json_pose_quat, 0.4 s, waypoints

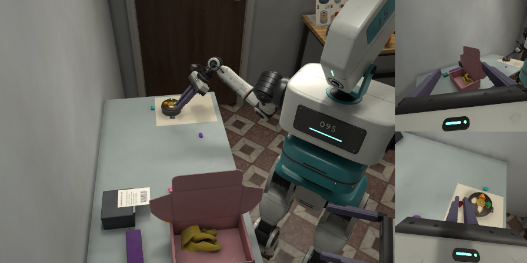R 0 -694 84, 54 -39 -74, -58 -81 0, 14. L 409 129 318, 27 -96 -12, -96 -27 6, 128. Base. Camera 989 148 1085, -60 -44 -67, -60 80 0
{"right": {"position": [0.000, -0.694, 0.084], "rotation": [0.111, 0.889, -0.284, 0.342], "gripper": 0.014}, "left": {"position": [0.409, 0.129, 0.318], "rotation": [0.418, 0.611, -0.434, 0.514], "gripper": 0.128}, "base": [0.000, 0.000, 0.000]}

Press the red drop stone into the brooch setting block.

{"right": {"position": [-0.022, -0.725, 0.084], "rotation": [0.111, 0.887, -0.292, 0.341], "gripper": 0.000}, "base": [-0.001, 0.000, 0.000]}
